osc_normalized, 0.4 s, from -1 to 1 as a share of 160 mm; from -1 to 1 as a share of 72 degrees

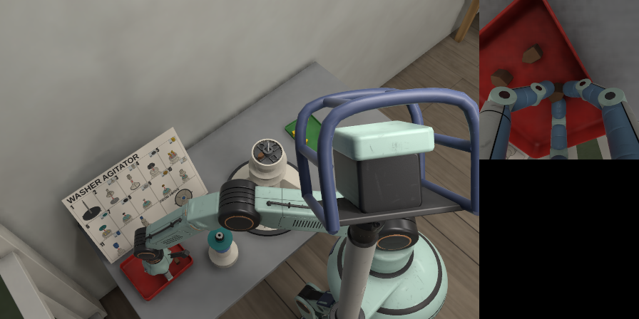R 427 463 21, 1 0 -100, -44 90 0, 13, tips 0 -15 145, 12 7 145, -13 7 146. Base. Camera -125 540 1463, 41 -33 -85, -69 -73 -5

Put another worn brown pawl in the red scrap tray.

[0.002, 0.000, -0.044, 0.000, 0.000, 0.000, 0.74, 0.000, -0.063, 0.023, 0.054, 0.031, 0.018, -0.071, 0.056, 0.033, 0.000, 0.000, 0.000]
